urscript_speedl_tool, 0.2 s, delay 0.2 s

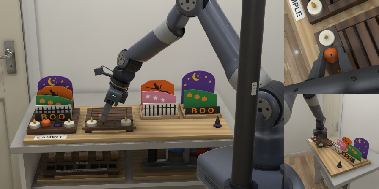R -141 638 1540, -43 90 2, 5 0 100, 27. Camera 708, 0 34 94, 100 1 0

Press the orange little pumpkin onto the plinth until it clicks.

speedl(in_tool([-0.013, 0.002, 0.026, 0.00, 0.00, 0.00]), a=5)
rq_move(255)
